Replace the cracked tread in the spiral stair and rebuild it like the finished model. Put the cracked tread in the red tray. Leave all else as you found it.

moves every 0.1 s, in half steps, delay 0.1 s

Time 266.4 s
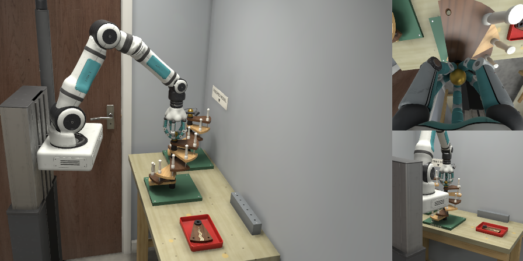C522 R488684677500600500429500429016t500484644i516495644m510513644r490513644l485495644e417563632

Rt500499500i500500501m501500500r500500501l499500500
R499494497500496500500i500499500m501500500r500501500
R499496497500492500500t500500499i500499499m500500499r500500499
R499498497500484500500t500500499i500500499m500500499r500500499l500500499
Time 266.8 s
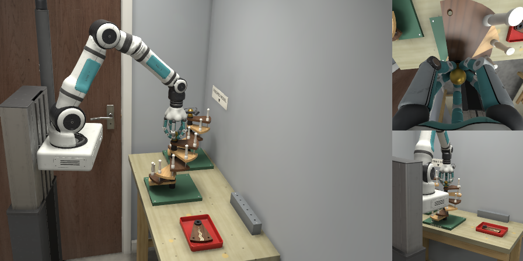C522 R488684677500600500432500426022t500482644i518494645m512515645r488515645l483494645e417563632

R497496497500464500500t500497499i503499499m502502499r499502498l498499499
R497496497500442500500t500491501i509497501m505506501r496507500l491497501
R497498497500420500500t500489502i510497502m507509502r495510501l488497502
R497498497500404500500t500492502m505507502
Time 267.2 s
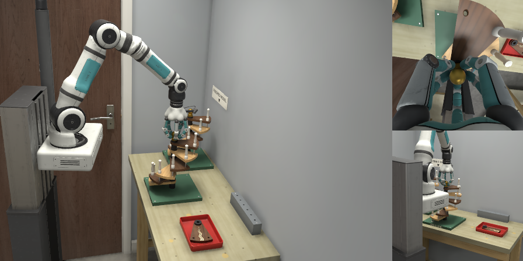C522 R488684676500600500466500406036t500474645i524492645m516521645r484521645l475492645e417563632

R499498497500396500500m502504501r498504501l496499501
R499498497500392500500t500498501i502499501
R496498498500392500500r500500501
R496498498500394500500
